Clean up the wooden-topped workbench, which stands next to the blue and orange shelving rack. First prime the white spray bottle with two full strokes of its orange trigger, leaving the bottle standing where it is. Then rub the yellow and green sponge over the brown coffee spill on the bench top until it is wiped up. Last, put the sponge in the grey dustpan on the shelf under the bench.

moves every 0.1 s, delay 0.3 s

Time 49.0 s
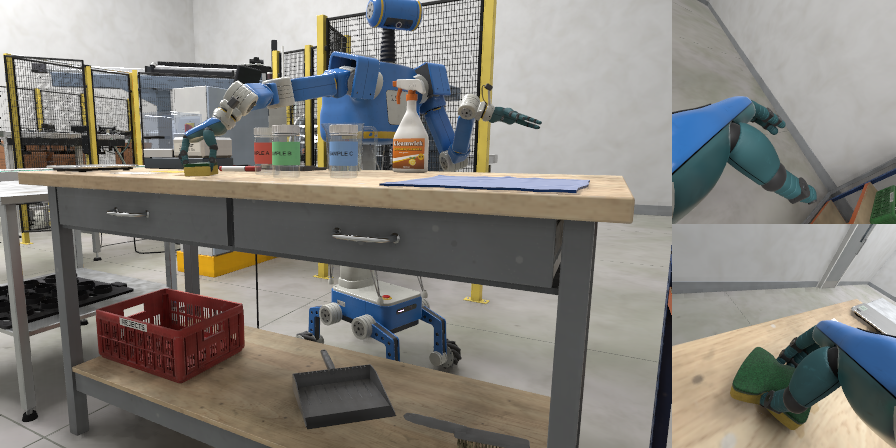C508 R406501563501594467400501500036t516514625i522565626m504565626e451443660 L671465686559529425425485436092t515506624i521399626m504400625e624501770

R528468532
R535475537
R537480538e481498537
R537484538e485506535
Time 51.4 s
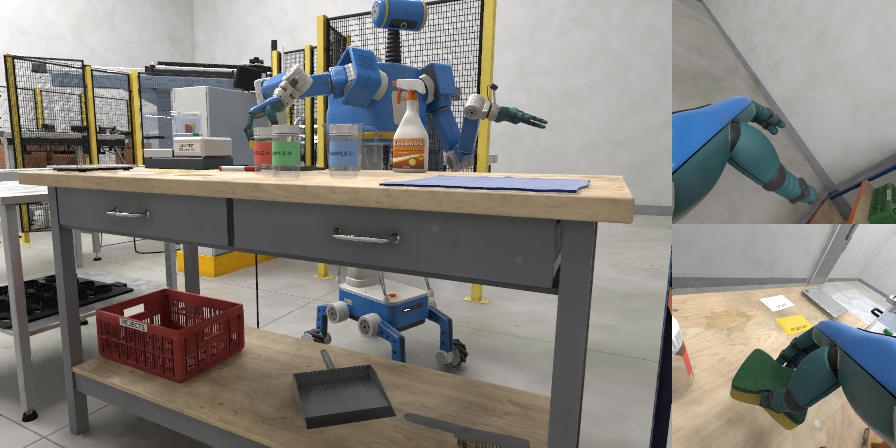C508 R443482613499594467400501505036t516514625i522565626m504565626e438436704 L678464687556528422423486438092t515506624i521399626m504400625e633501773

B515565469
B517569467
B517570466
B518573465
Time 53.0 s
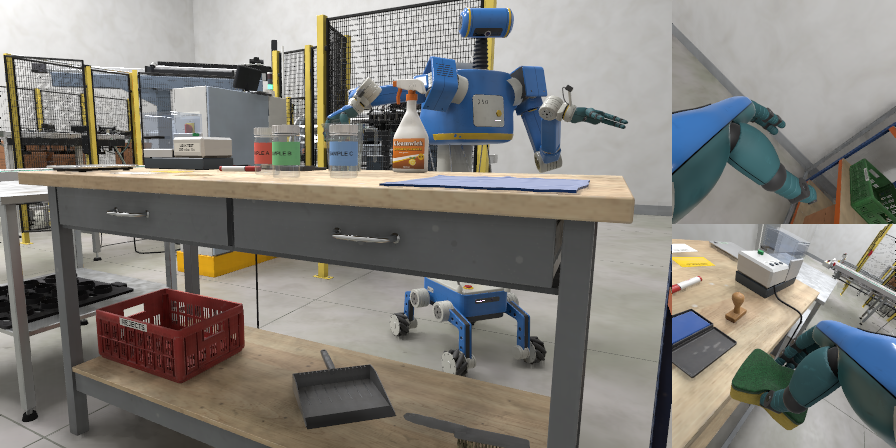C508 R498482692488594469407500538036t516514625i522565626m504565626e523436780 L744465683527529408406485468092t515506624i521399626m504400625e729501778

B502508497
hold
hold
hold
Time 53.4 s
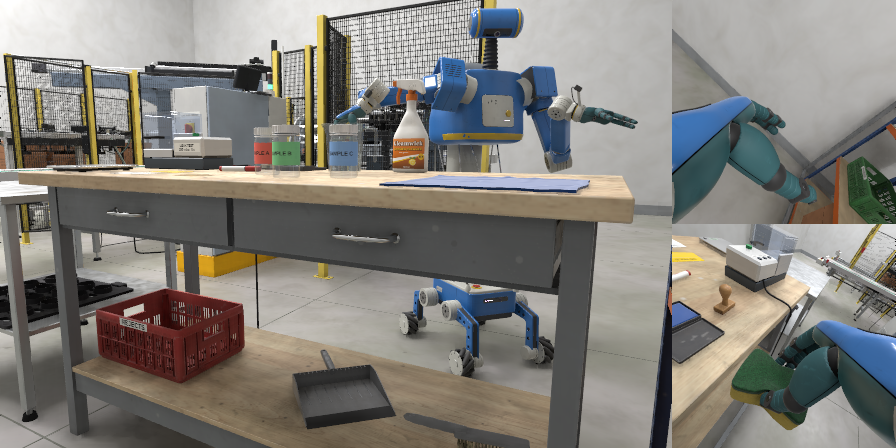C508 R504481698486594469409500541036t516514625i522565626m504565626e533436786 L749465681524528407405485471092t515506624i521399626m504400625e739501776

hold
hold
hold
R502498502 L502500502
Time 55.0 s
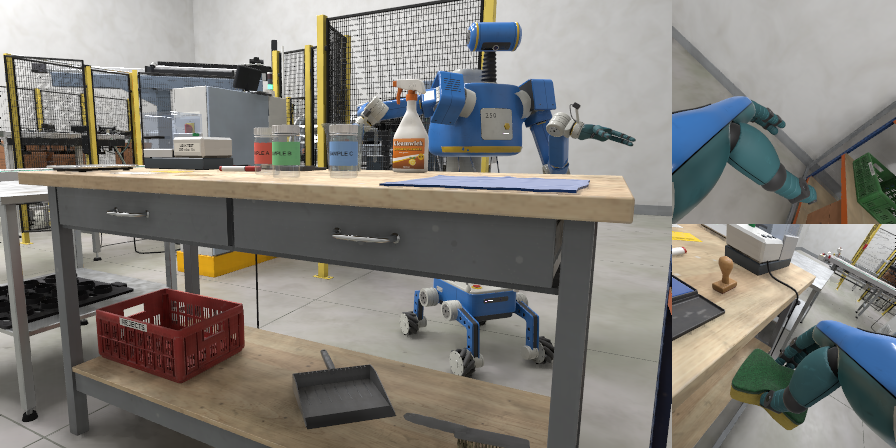C508 R504499698487594469409500541036t516514625i522565626m504565626e534451786 L749481681524528407405485471092t515506624i521399626m504400625e739515778

R501522501e500523500 L501522502e499523501
R501521501e500523500 L500521501e500522499
R501520501e500522500 L500521501e500522499
R500520501e500522500 L501521501e500522499
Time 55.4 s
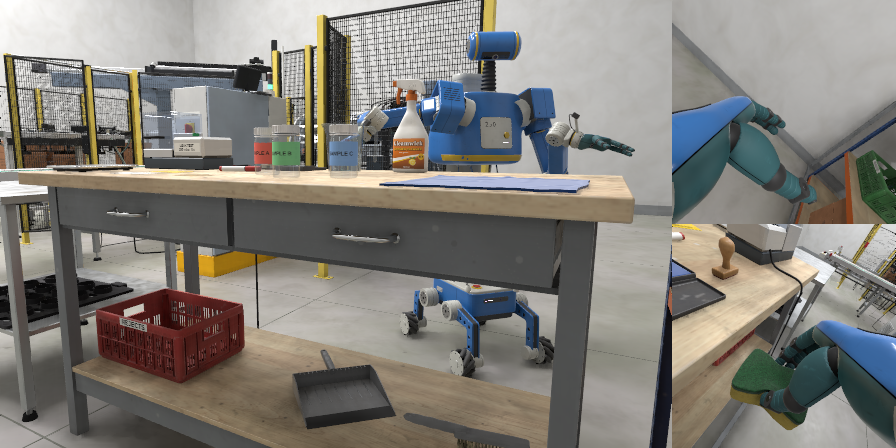C508 R504509698487594469409500541036t516514625i522565626m504565626e534462786 L749492681524528407405485471092t515506624i521399626m504400625e739526778

R500520501e500522500 L501521501e500523500
R501520502e500523500 L501520501e500522499
R501520502e500523500 L500521501e500522500
R501520501e500522500 L501521502e500522500
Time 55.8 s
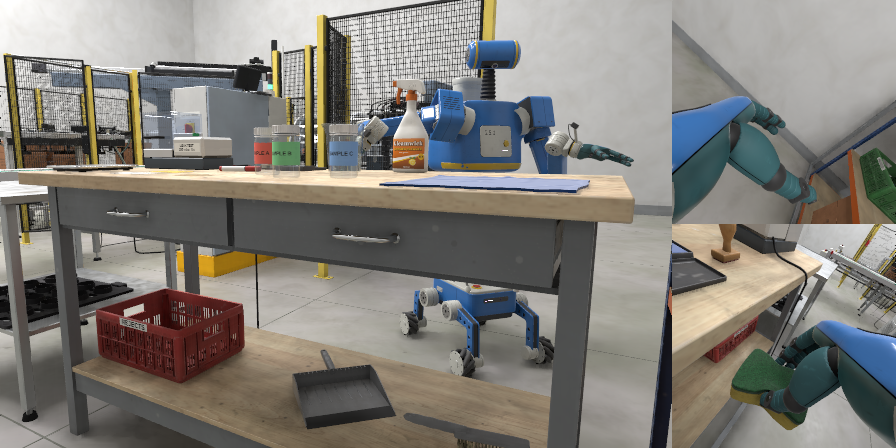C508 R504517697487594469409500541036t516514625i522565626m504565626e534469786 L749500681524528407405485471092t515506624i521399626m504400625e739533778

R500521501e500522499 L501522502e500523500
R500521501e500522500 L501521501e499523499
R501521501e500523500 L500522501e499523499
R501521501e500524500 L500521501e500523499
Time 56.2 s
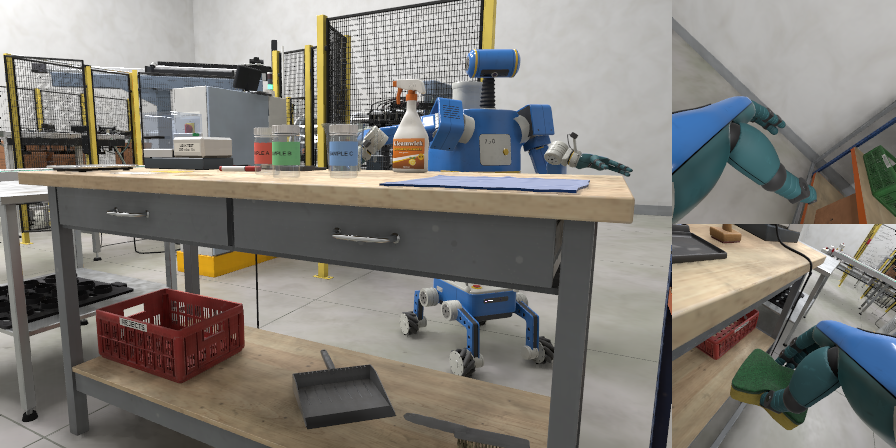C508 R504526698487594469409500541036t516514625i522565626m504565626e534478786 L749508681524528407405485471092t515506624i521399626m504400625e739542778

R501521501e500524500 L500522501e500523499
R500521501e500523500 L501522501e500523499
R500521501e500523500 L501522501e499523500
R500520501e500523500 L501520501e500522499
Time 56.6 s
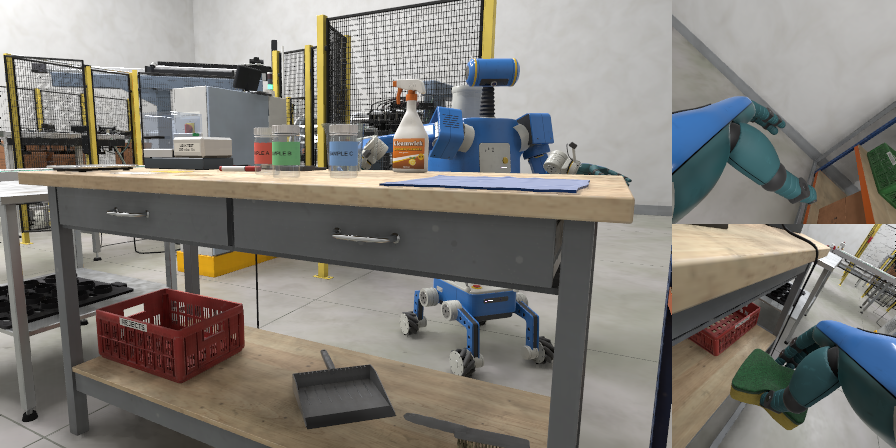C508 R504535698487594469409500541036t516514625i522565626m504565626e534487786 L749517681524528407405485471092t515506624i521399626m504400625e739551778

R501520501e500523500 L500520501e500522499
R501519501e500522500 L500520501e500522498
R501516501e500521500 L501518501e500522497
R500512501e500519500 L501513501e500519496
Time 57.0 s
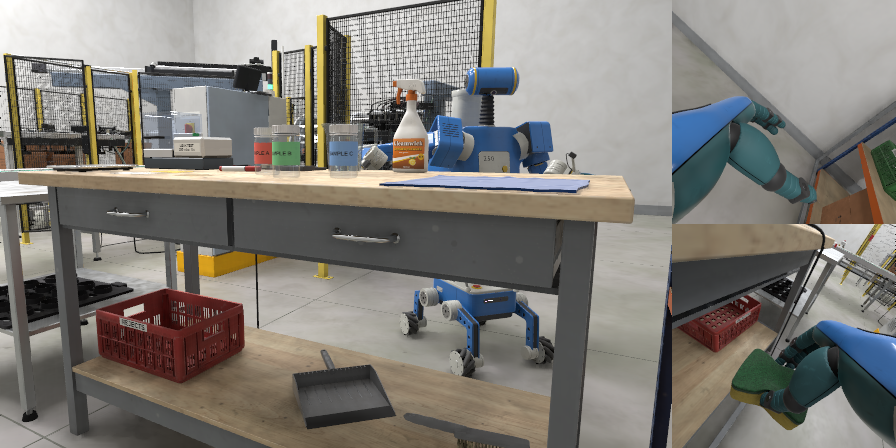C508 R504545698487594469409500541036t516514625i522565626m504565626e534498786 L749527681524528407405485471092t515506624i521399626m504400625e739562777

R500508501e500513500 L501508501e500513497
R501503501 L500503501
R501500501
hold
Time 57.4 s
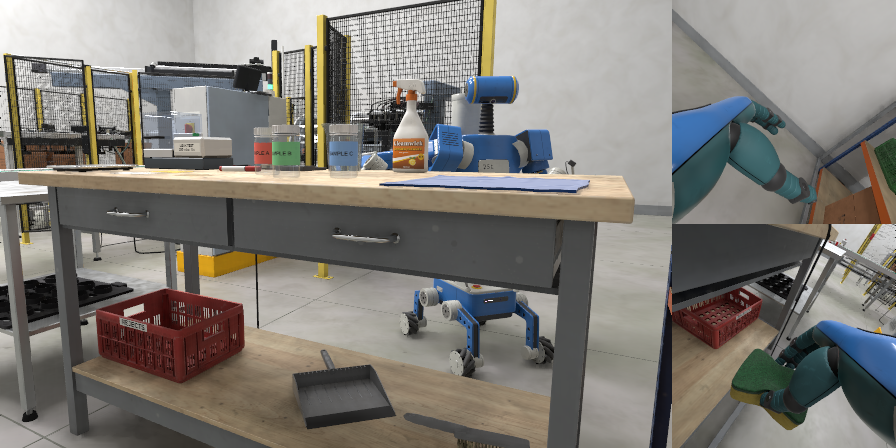C508 R504550698487594469409500541036t516514625i522565626m504565626e534504786 L749533681524528407405485471092t515506624i521399626m504400625e739568777

hold
hold
R500500501 L501501501
R500504501e500506500 L501504501e500506499
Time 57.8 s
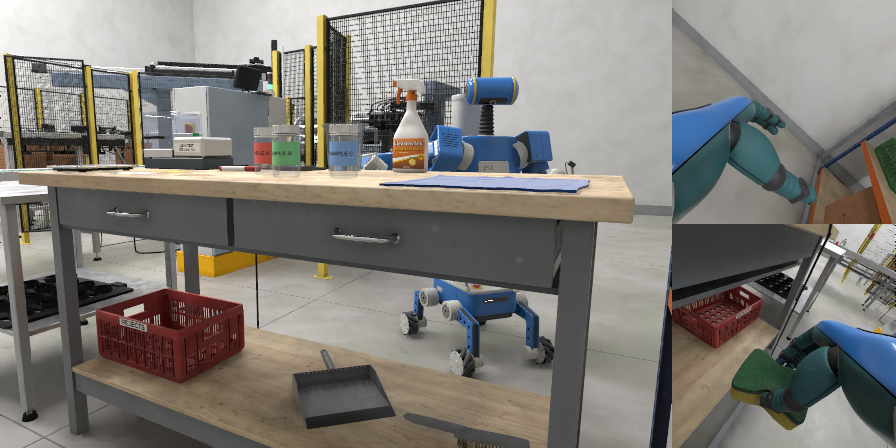C508 R504551698487594469409500541036t516514625i522565626m504565626e533505786 L749534681524528407405485471092t515506624i521399626m504400625e739570776

R500509501e500511500 L501509501e500511499
R501514501e500517500 L500514501e500516498
R501517501e500520500 L500518501e500519499
R501522501e500523500 L500523501e500523501
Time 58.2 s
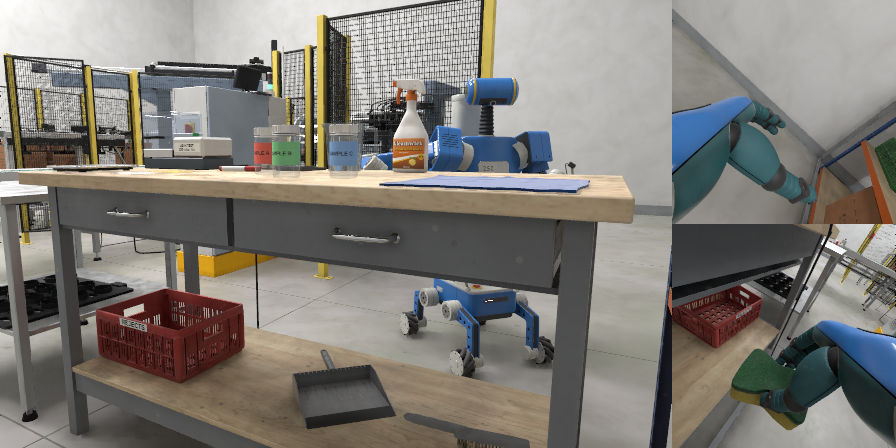C508 R504553698487594469409500541036t516514625i522565626m504565626e533506786 L749535681524528407405485471092t515506624i521399626m504400625e739570777

R500525501e500524500 L501526501e499524503
R500526501e500524500 L501527501e499524503
R500525501e500524500 L501526501e499524502
R501523501e500524500 L500523501e500523500
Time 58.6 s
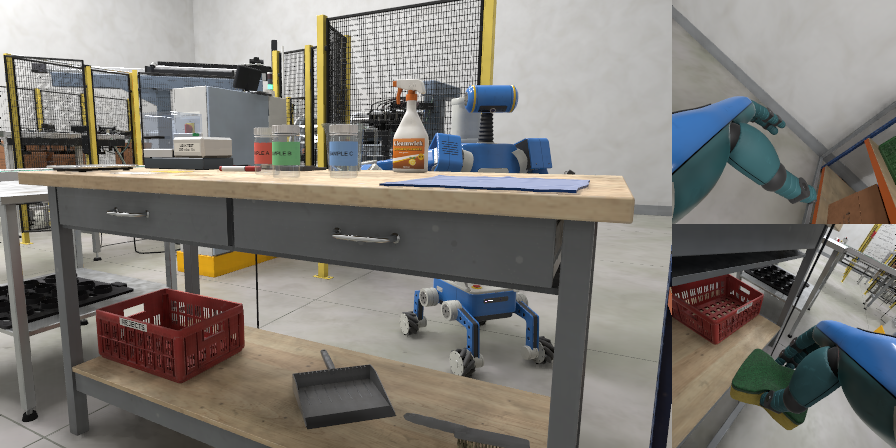C508 R504561698487594469409500541036t516514625i522565626m504565626e534514786 L749544681524528407405485471092t515506624i521399626m504400625e739578777

R501521501e500523500 L500522501e500523500
R501521501e500523500 L500522501e500523500
R500520501e500523500 L501521501e500523499
R500521500e500523500 L501521501e500523499
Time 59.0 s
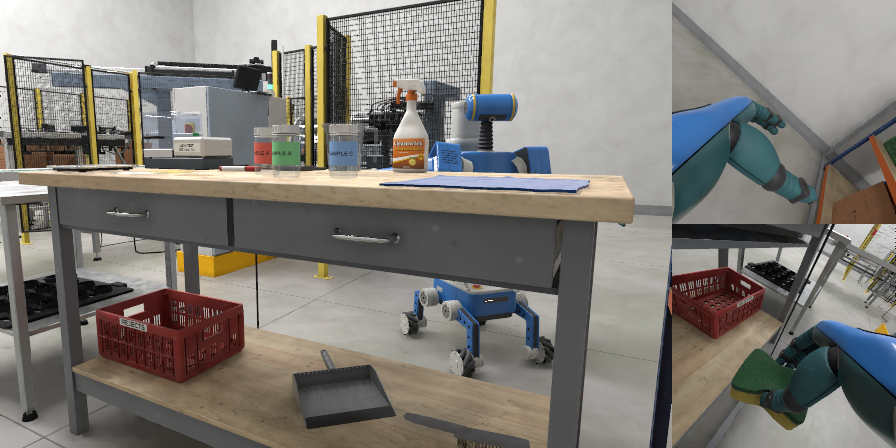C508 R504571698487594469409500541036t516514625i522565626m504565626e534523786 L749554681524529407405485471092t515506624i521399626m504400625e739587778

R500522501e500523499 L501522501e500523500
R501522501e500523500 L500522501e499523500
R501520501e500523500 L500521501e500522499
R500519501e500522500 L500520501e500522498
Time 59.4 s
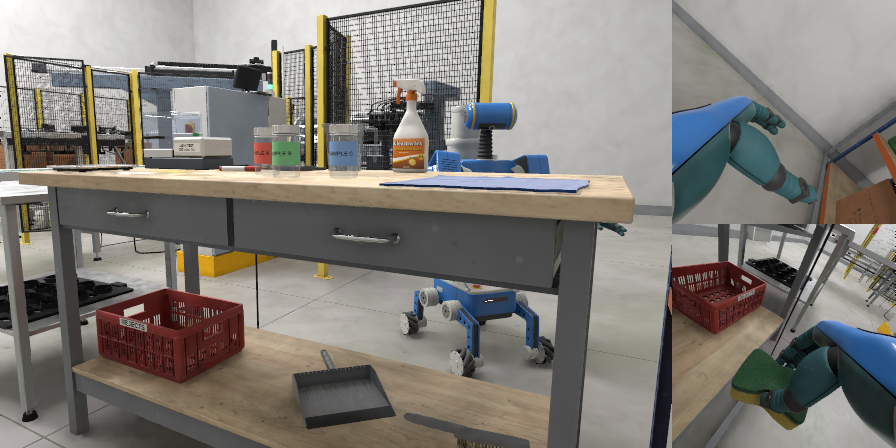C508 R504580698487594469409500541036t516514625i522565626m504565626e534532786 L749563681524528407405485471092t515506624i521399626m504400625e739596778

R500520500e500523500 L501521501e500523499
R500522500e500524500 L501523500e499524500
R501522500e500524500 L501523500e499523500
R501521501e500523500 L500521501e500522500
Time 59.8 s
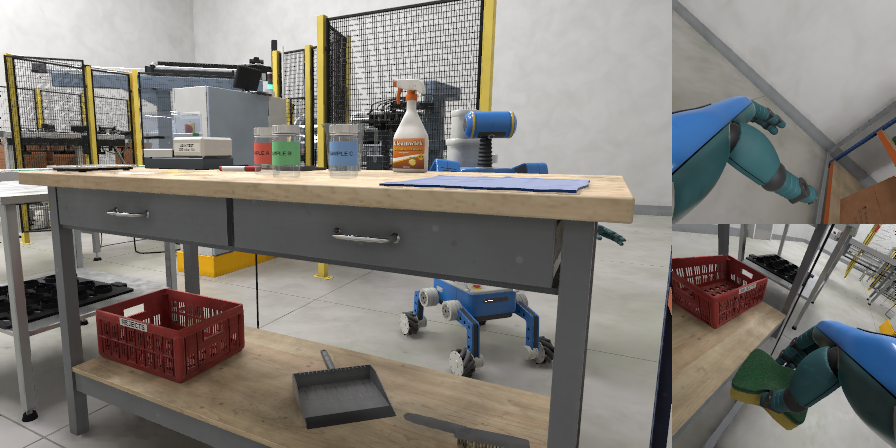C508 R504589698487594469409500541036t516514625i522565626m504565626e534541786 L749572681524528407405485471092t515506624i521399626m504400625e739605778

R501520501e500522500 L500520501e500522500
R500520501e500522500 L500521501e500522500
R500520501e500522500 L501522501e500522500
R500519501e500522500 L501520501e500522499
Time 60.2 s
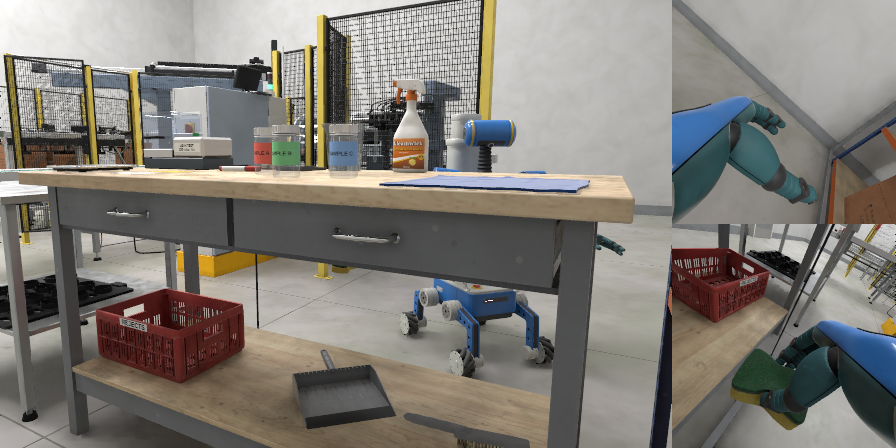C508 R504598698487594469409500541036t516514625i522565626m504565626e534550786 L749581681524528407405485471092t515506624i521399626m504400625e739614778

R500520501e500522500 L500520501e500522499
R500520501e500522500 L500520500e500522498
R500521500e500523500 L500521500e500523499
R501521500e500524500 L501522501e500523499
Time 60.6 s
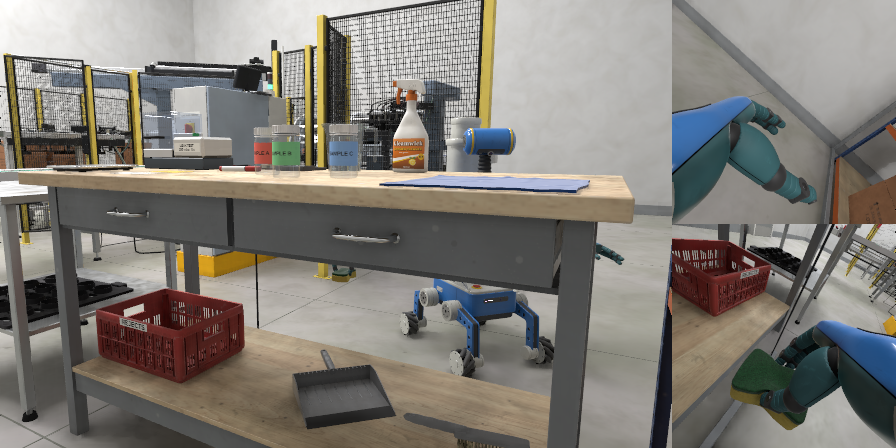C508 R504607698487594469409500541036t516514625i522565626m504565626e534559786 L749590681524528407405485471092t515506624i521399626m504400625e739623778

R501519500e500523500 L500520501e500523499
R501515501e500521500 L500516501e500521496
R500511501e500516500 L500511501e500516496
R500507501e500510500 L501507501e500510498
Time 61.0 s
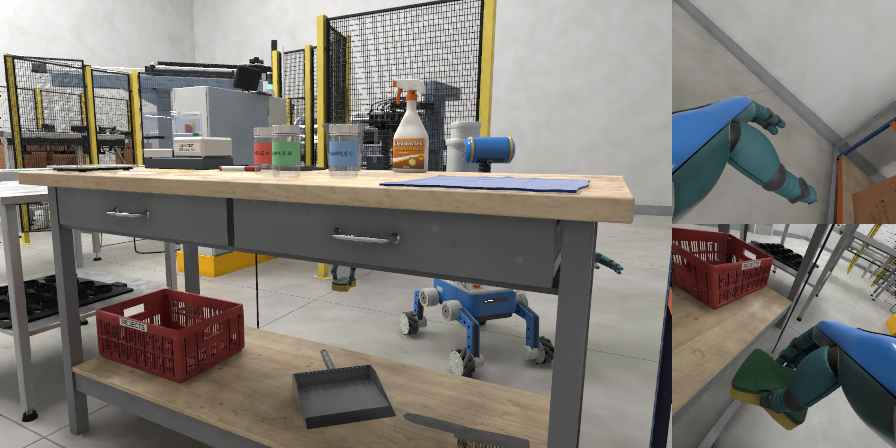C508 R504616698487594469409500541036t516514625i522565626m504565626e534568786 L749599681524528407405485471092t515506624i521399626m504400625e739632777

hold
L500500500
hold
hold
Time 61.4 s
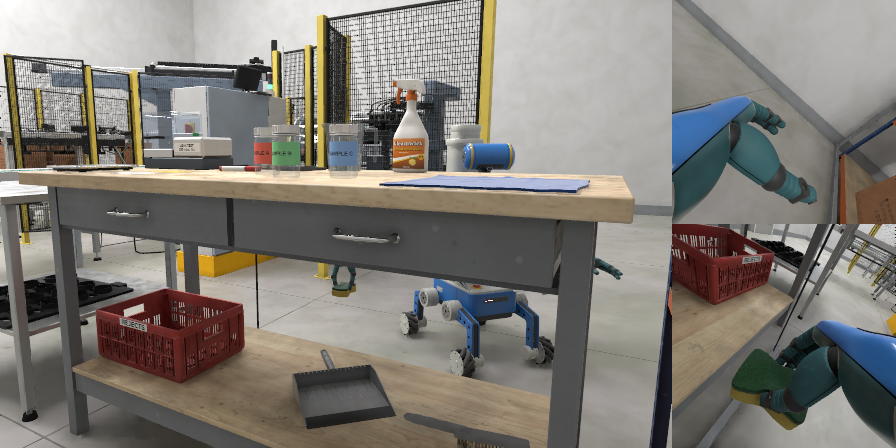C508 R504620698487594469409500541036t516514625i522565626m504565626e533575786 L749603681524528407405485471092t515506624i521399626m504400625e739639776

hold
B501499501
B507495505
B517488511
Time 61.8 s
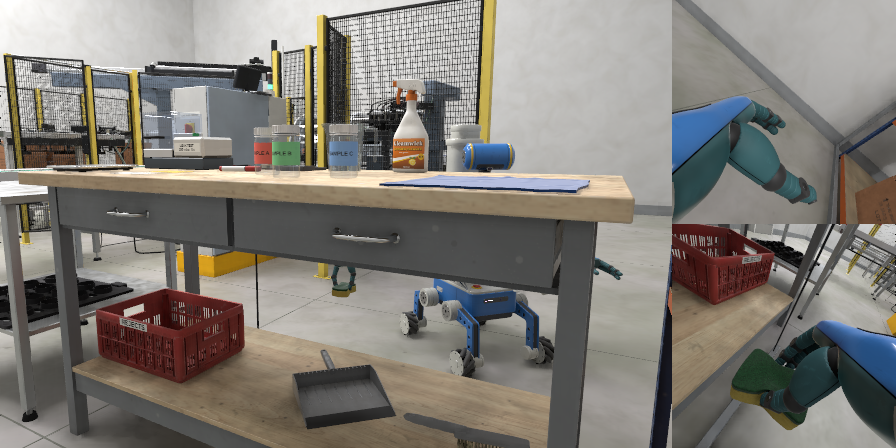C508 R504620698487594469409500541036t516514625i522565626m504565626e533575786 L749603681524528407405485471092t515506624i521399626m504400625e739639776

B529480518
B539472524
B546467529
B551465532
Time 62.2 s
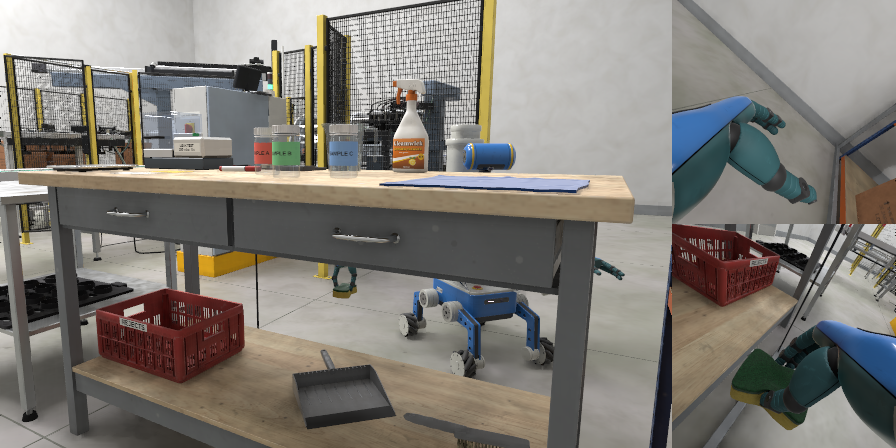C508 R505620686488594469408500538036t516514625i522565626m504565626e532575775 L750603677526528408406485469092t515506624i521399626m504400625e738639771

B554463535
B554463535
B552464534
B547468530
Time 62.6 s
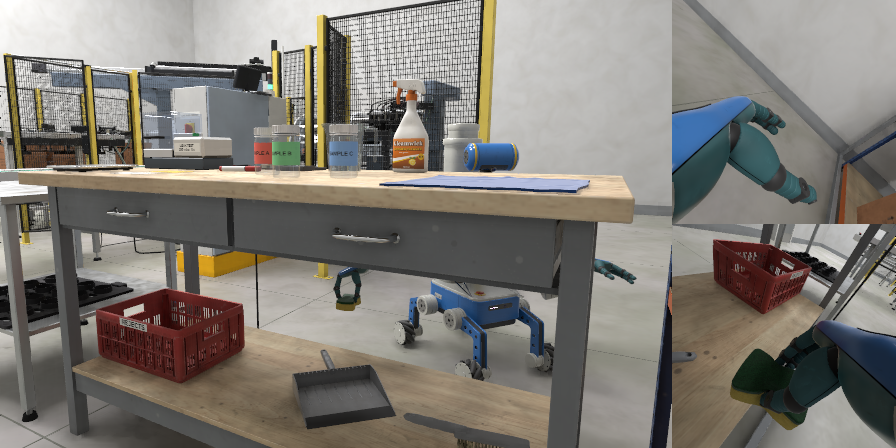C508 R509620649491594468405500530036t516514625i522565626m504565626e528575740 L754603661534528411409485460092t515506624i521399626m504400625e734639755

B539473525
B530480519
B519487512
hold
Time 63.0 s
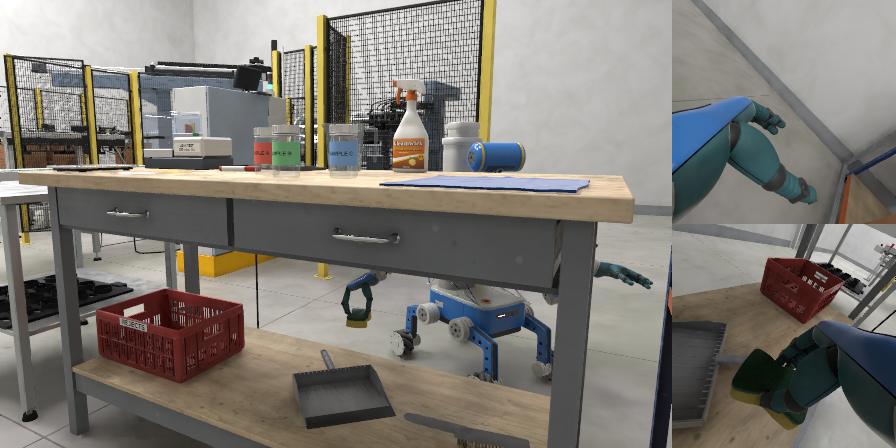C508 R516621617493594468402500522036t516514625i522565626m504565626e528575712 L759603648542529414413485453092t515506624i521399626m504400625e731639742

hold
hold
hold
hold
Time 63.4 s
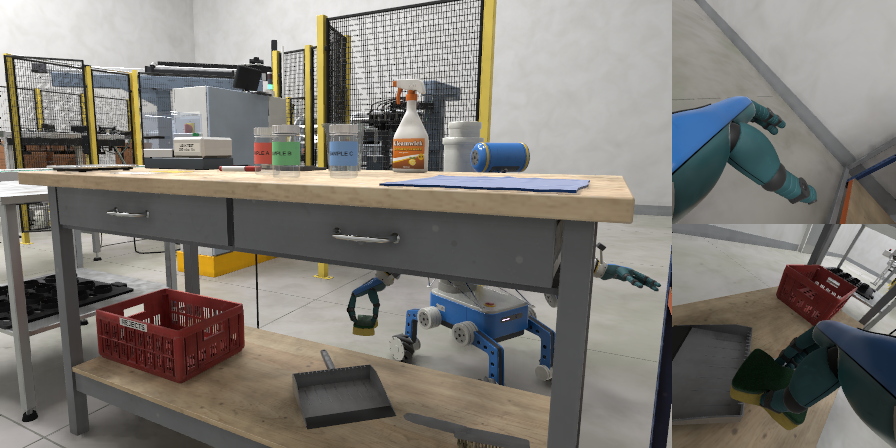C508 R519621605494594467402500519036t516514625i522565626m504565626e528575697 L762603643544529415414485451092t515506624i521399626m504400625e731639734

hold
hold
R497509484500505500500
R493519467500509500500
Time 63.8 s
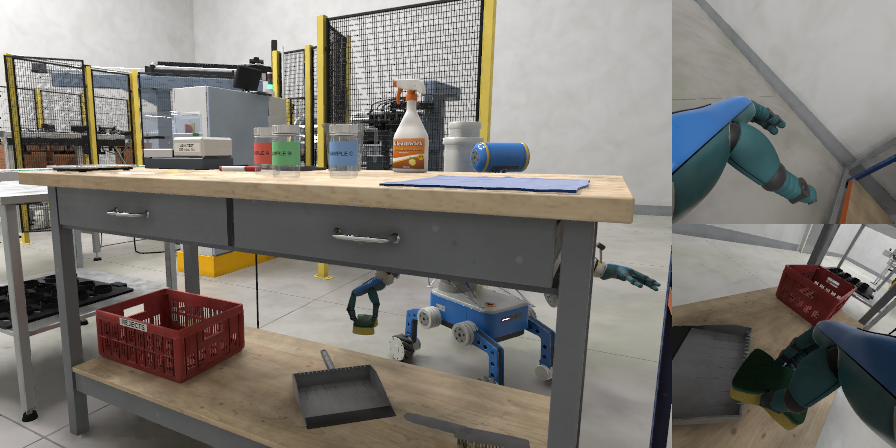C508 R519620605494594467402500519036t516514625i522565626m504565626e528575698 L762603644544528415414485451092t515506624i521399626m504400625e731639734

R487522456500508500500
R481518458
R479514462
R482511468
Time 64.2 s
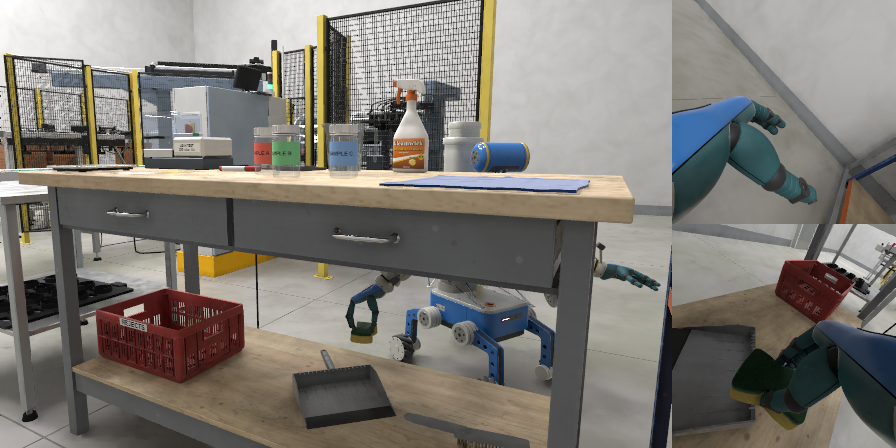C508 R516627595491594468404501528036t516514625i522565626m504565626e530575685 L762603643544529415414485451092t515506624i521399626m504400625e731639734

R489506480
R496501492
hold
hold
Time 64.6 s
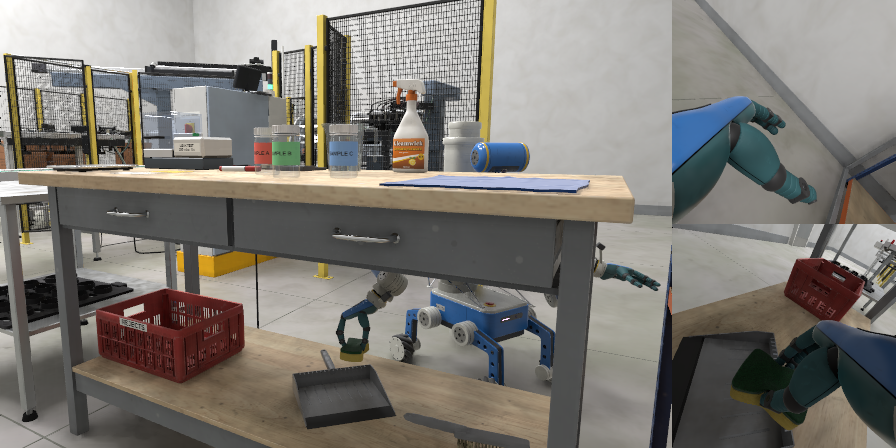C508 R510632582491594468404501528036t516514625i522565626m504565626e533575674 L762603644544529415414485451092t515506624i521399626m504400625e731639734

R500498501500500501500
hold
hold
R493510489e506510487
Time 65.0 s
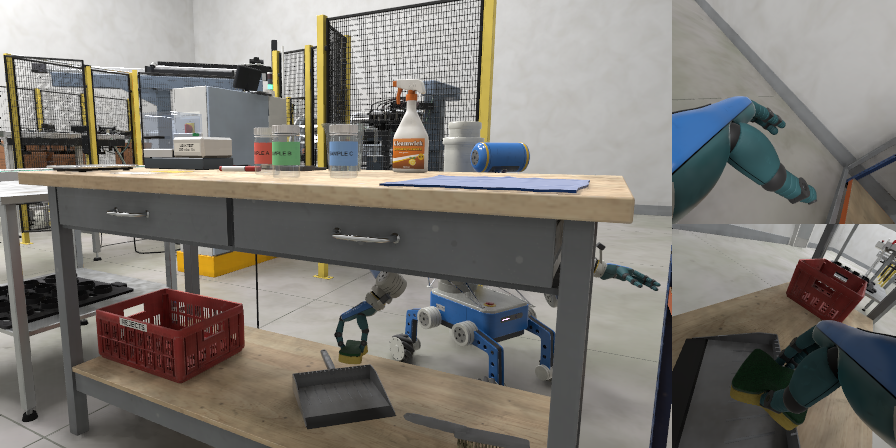C508 R509632581491594468404501528036t516514625i522565626m504565626e533575672 L762603644544528415414485451092t515506624i521399626m504400625e731639734

R485523478
R483535475
R486537481
R491536488
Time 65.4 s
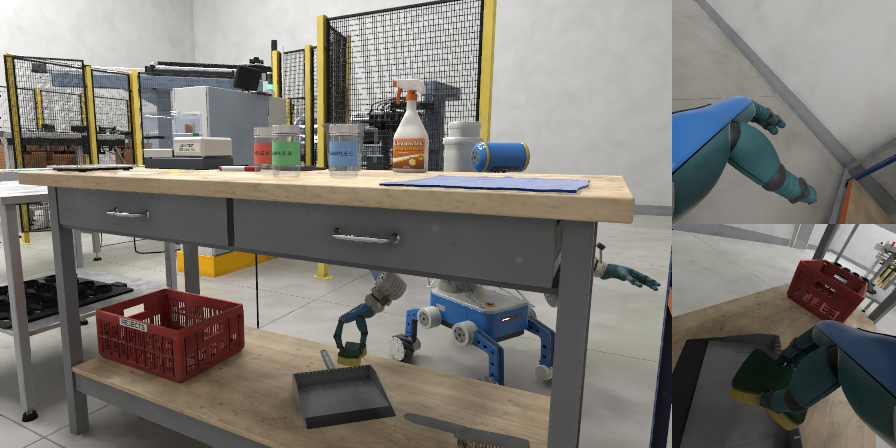C508 R508635579490594468404500528036t516514625i522565626m504565626e534576671 L762603644544528415414485451092t515506624i521399626m504400625e731639734

R495533492
R498527496
R499521499
R500512500
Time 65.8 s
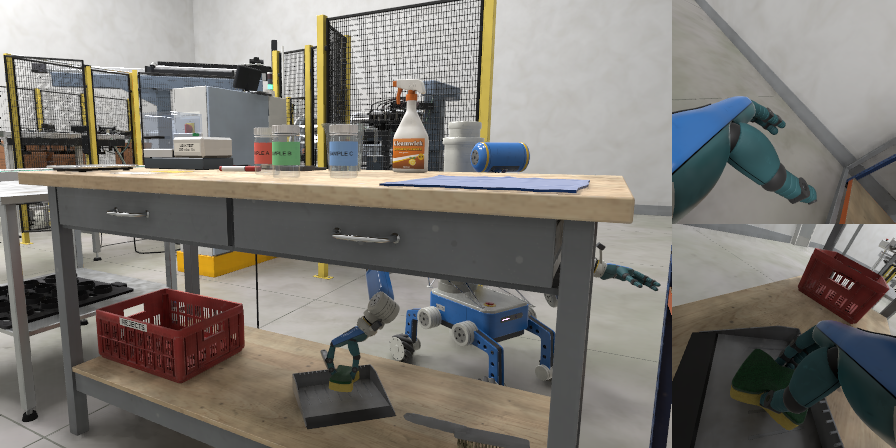C508 R502651571491594469404500528036t516514625i522565626m504565626e541586660 L762603644544529415414485451092t515506624i521399626m504400625e731639734

hold
hold
hold
hold
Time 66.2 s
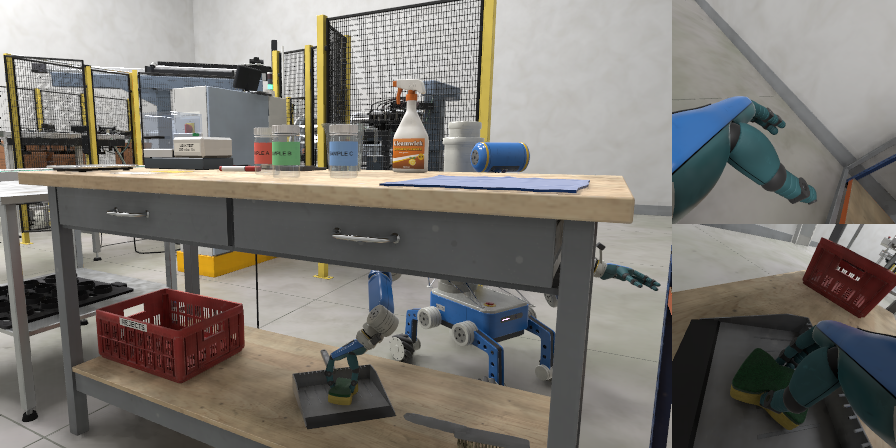C508 R502657571490594468404500528036t516514625i522565626m504565626e543590659 L762603644544528415414485451092t515506624i521399626m504400625e731639735

hold
R499499500
hold
hold
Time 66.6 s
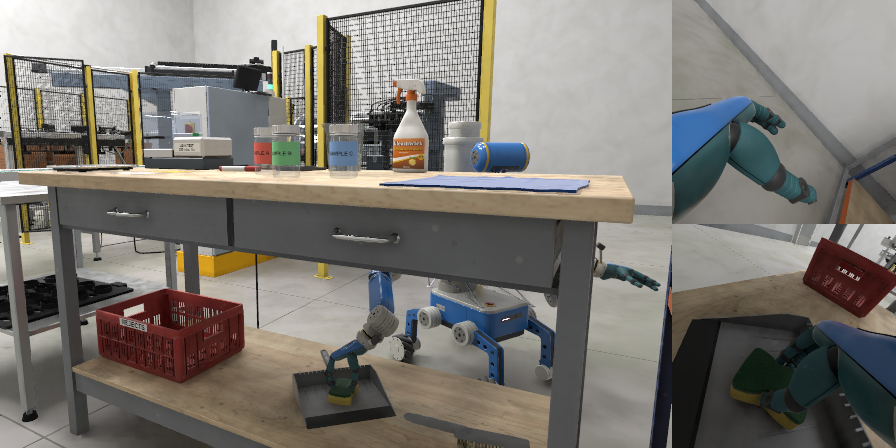C508 R502658571490594468404500528036t516514625i522565626m504565626e543590659 L762603644544528415414485451092t515506624i521399626m504400625e731639735

hold
Rt500506500i499500500m500499500
Rt499497501i500513501m499512501
Rt500487500i500526500m500523500
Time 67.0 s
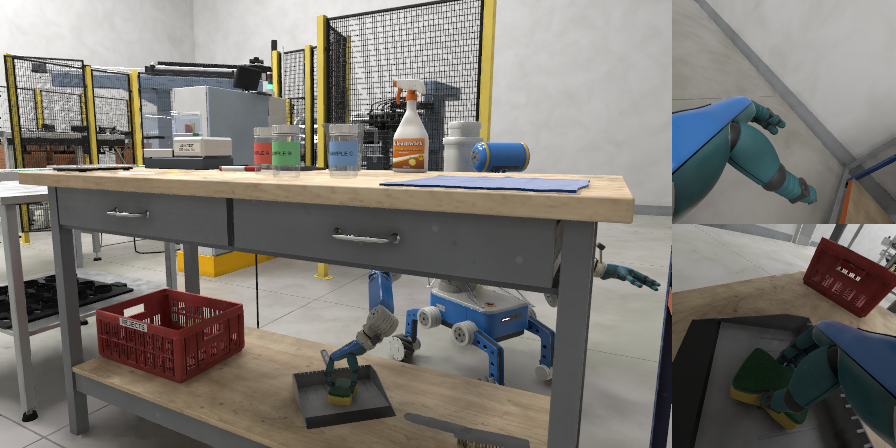C508 R502658570490594468404500528036t516514625i522565626m504565626e543590659 L762603644544528415414485451092t515506624i521399626m504400625e731639735

Rt500486499i500527498m500525498
Rt500487499i500519498m500522497
Rt500494499i500508498m500511498
Ri500502500
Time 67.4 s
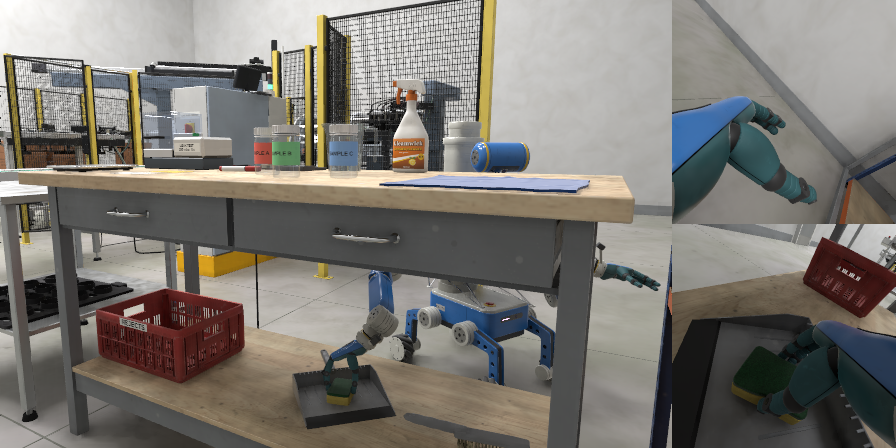C508 R502658570490594468404500528071t515502625i521589627m504587627e543590659 L762603644544528415414485451092t515506624i521399626m504400625e731639735

Rt500501500
Rm500499500
hold
R502487503e496497505
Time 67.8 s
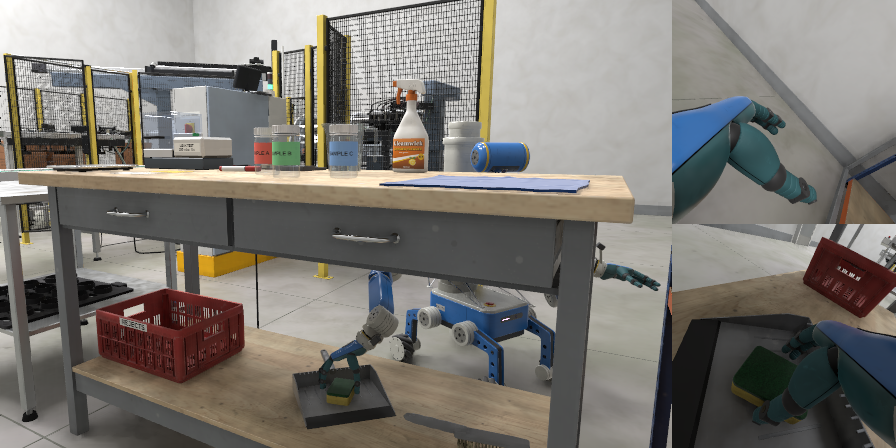C508 R502658570490594468404500528086t515496624i521597625m504598625e543590659 L762603644544528415414485451092t515506624i521399626m504400625e731639734

R506467507e488485512
R513453515e481473521
R520453523e480470527
R527461532
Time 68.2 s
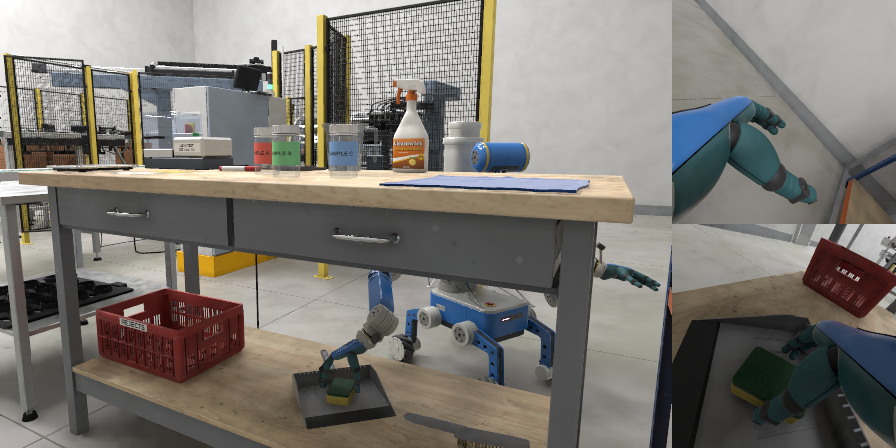C508 R503655571491594468404500528085t515497624i521597626m504597625e543590659 L762603643544529415414485451092t515506624i521399626m504400625e731639734

R531469537
R534476540
R535482542e490497533
R536486543e492501532
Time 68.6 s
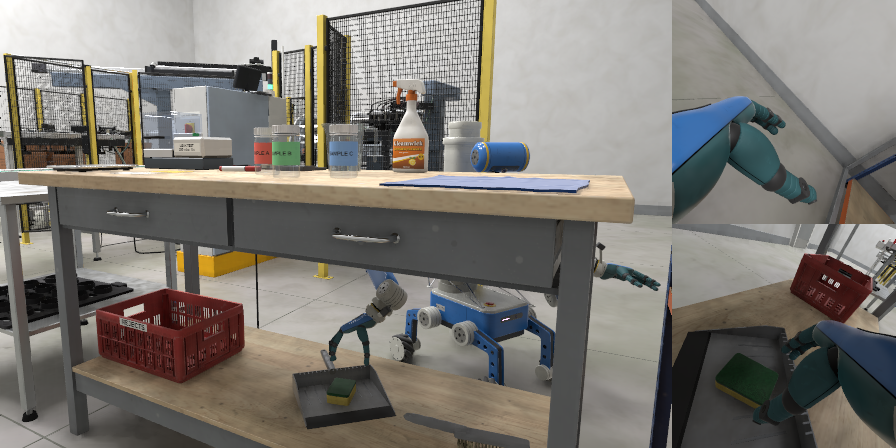C508 R511639581490594468404500528085t515497624i521597626m504597625e535579669 L762603644544528415414485451092t515506624i521399626m504400625e731639735

R537489544
R538491544
R538493544
R529495536
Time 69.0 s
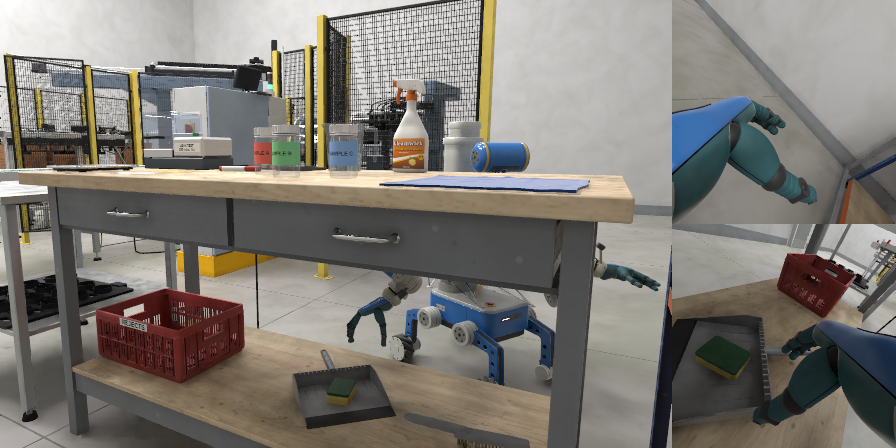C508 R524632597490594468404500528085t515497624i521597626m504597625e530576683 L762603644544528415414485451092t515506624i521399626m504400625e731639735

R515497520
hold
hold
R501499500
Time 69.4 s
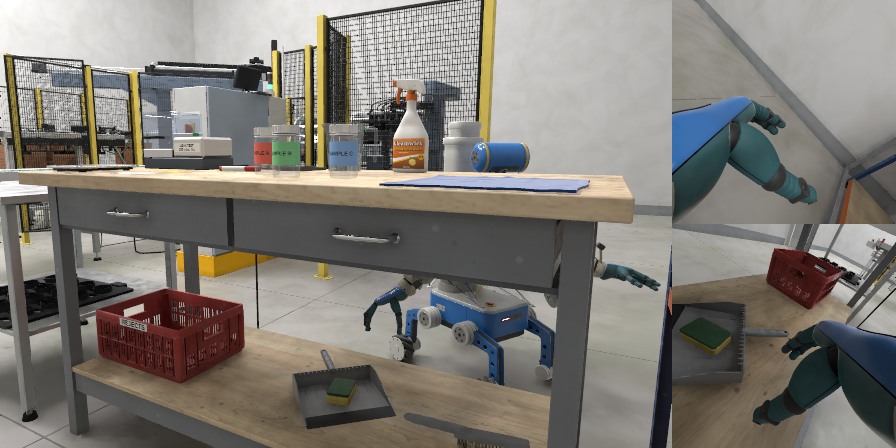C508 R537630612490594468404499528085t515497624i521597626m504597625e529575693 L762603644544528415414485451092t515506624i521399626m504400625e731639734

hold
hold
hold
hold
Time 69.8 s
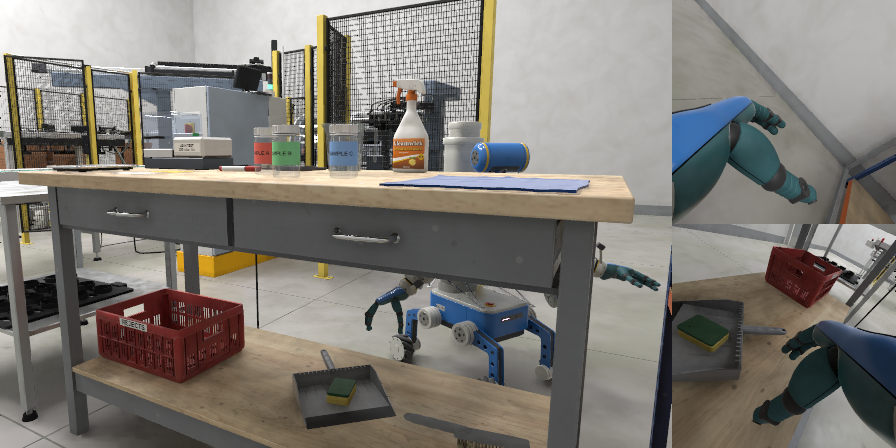C508 R538630612490594468404500528085t515497624i521597626m504597625e529576694 L762603644544528415414485451092t515506624i521399626m504400625e731639734

hold
hold
hold
hold
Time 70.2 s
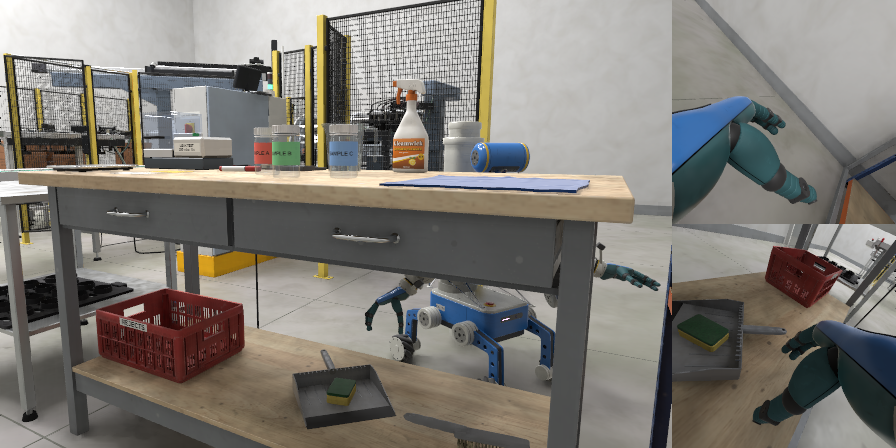C508 R538630612490594468404500528085t515497624i521597626m504597625e529576693 L762603644544528415414485451092t515506624i521399626m504400625e731639734

hold
hold
hold
hold
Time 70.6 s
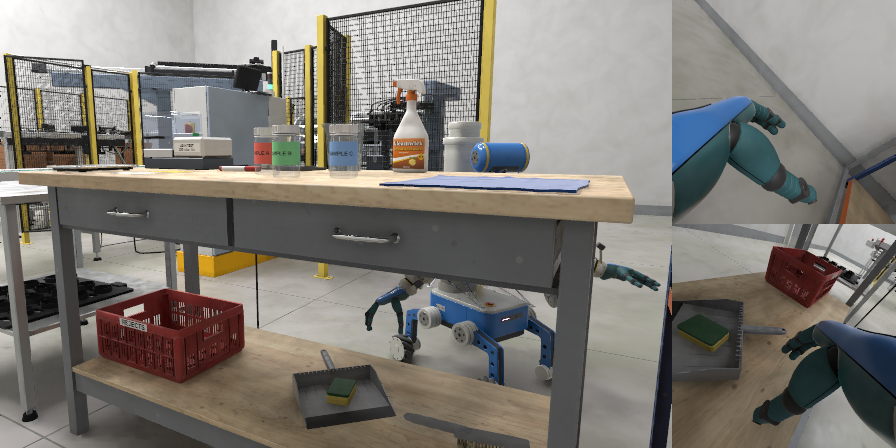C508 R538630612490594468404500528085t515497624i521597626m504597625e529576693 L762603644544528415414485451092t515506624i521399626m504400625e731639734

hold
hold
hold
hold
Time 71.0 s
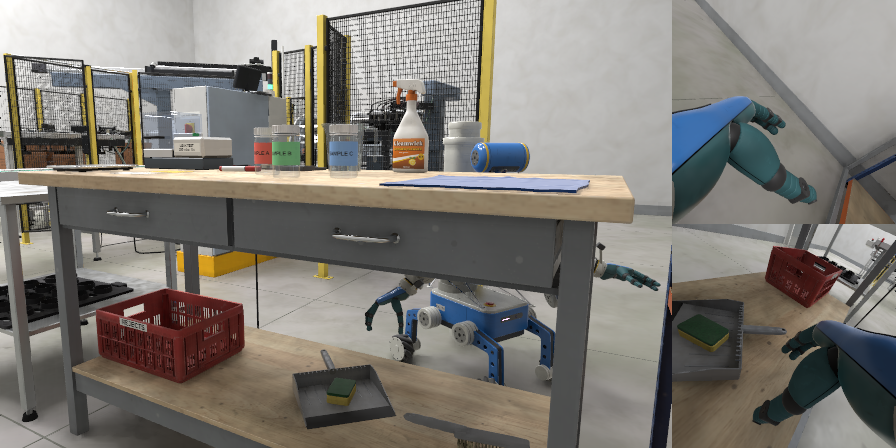C508 R538630612490594468404500528085t515497624i521597626m504597625e529576693 L762603644544528415414485451092t515506624i521399626m504400625e731639734

done
